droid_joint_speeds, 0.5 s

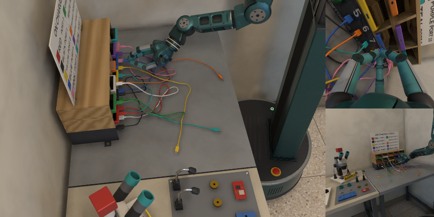R joints -1 0 78 57 -49 -8, 562 103 96, 95 19 -22, 29 -76 57, 2, tips 0 -9 153, 8 4 152, -9 5 153. Torso joints 745. Base. Camera 245 1081 1058, 13 -61 -78, -99 -14 -6

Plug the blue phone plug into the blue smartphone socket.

[0.00, 0.00, 0.00, 0.00, 0.00, 0.00, 1.00, 0.000, -0.006, -0.001, 0.000, 0.000, 0.000, 0.000, 0.000, 0.000, 0.000, 0.000, 0.000, 0.000]
